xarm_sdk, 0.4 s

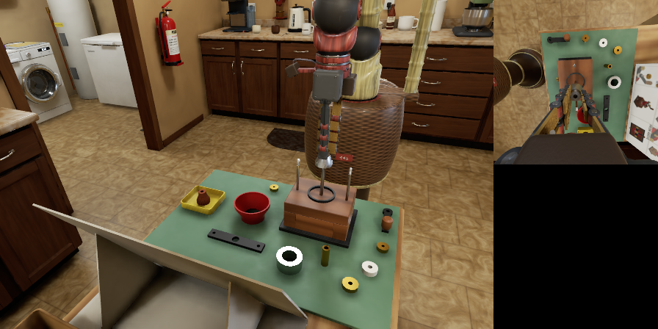R 630 -11 1064, 0 0 -100, 100 -5 0, 20. Camera 1267 78 1399, -79 -35 -51, -38 93 -5
arm.set_servo_cartesian([629.7, -11.1, 1064.3, -179.7, 0.0, 87.2])
arm.set_gripper_position(126)

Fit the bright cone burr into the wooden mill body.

arm.set_servo_cartesian([629.5, -11.0, 1054.6, -179.8, 0.0, 87.2])
arm.set_gripper_position(74)
